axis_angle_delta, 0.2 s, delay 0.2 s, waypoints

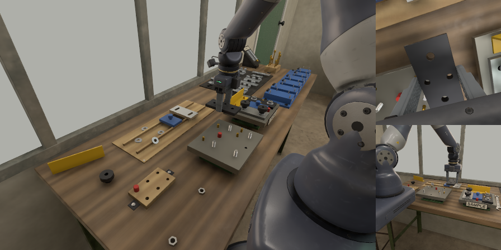R 416 -253 115, 0 0 -100, -1 -100 0, 58. Base. Camera 157 352 438, 48 -69 -54, -81 -58 2

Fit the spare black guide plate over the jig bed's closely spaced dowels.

position: -7.9 4.1 -0.5; rotation: 0.84 0.17 -0.52 0.4; gripper: 4.8
base: 0.0 0.0 0.0
